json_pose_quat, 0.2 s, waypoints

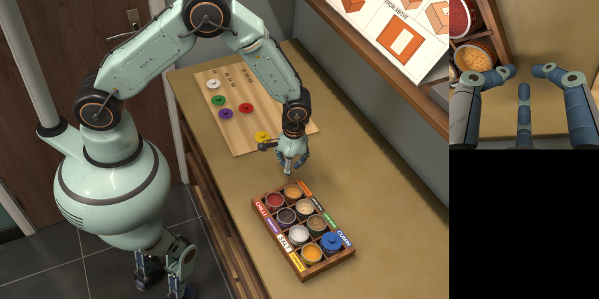R 292 -401 86, 0 -1 -100, 93 36 0, 24, tips 0 -20 147, 17 10 147, -17 10 147. Base. Camera -447 -759 1090, 51 42 -75, 60 -80 -4
{"arm": {"position": [0.292, -0.401, 0.086], "rotation": [0.001, 0.567, 0.824, -0.003], "gripper": 0.024, "thumb": [0.000, -0.020, 0.147], "index": [0.017, 0.010, 0.147], "middle": [-0.017, 0.010, 0.147]}, "base": [0.000, 0.000, 0.000]}

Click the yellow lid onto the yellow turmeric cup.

{"arm": {"position": [0.341, -0.321, 0.071], "rotation": [-0.002, 0.532, 0.846, -0.001]}, "base": [0.000, 0.000, 0.001]}
